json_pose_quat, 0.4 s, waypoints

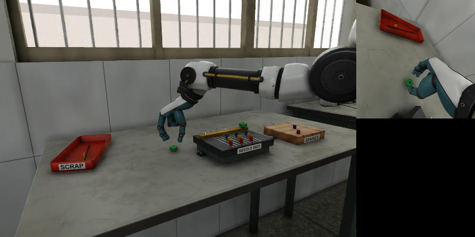R 590 -276 46, 0 0 -100, 100 1 0, 35, tips 15 22 124, 24 72 126, 6 72 126, -10 41 65, -21 39 59. Base. Camera 238 292 267, 49 -84 -23, -87 -49 -4
{"arm": {"position": [0.590, -0.276, 0.046], "rotation": [0.001, 0.703, 0.711, 0.001], "gripper": 0.035, "thumb": [0.015, 0.022, 0.124], "index": [0.024, 0.072, 0.126], "middle": [0.006, 0.072, 0.126], "ring": [-0.010, 0.041, 0.065], "little": [-0.021, 0.039, 0.059]}, "base": [0.000, 0.000, 0.000]}

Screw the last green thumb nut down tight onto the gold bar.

{"arm": {"position": [0.587, -0.274, 0.017], "rotation": [0.000, 0.703, 0.711, 0.001], "thumb": [0.015, 0.021, 0.124], "ring": [-0.010, 0.041, 0.066], "little": [-0.021, 0.040, 0.059]}}
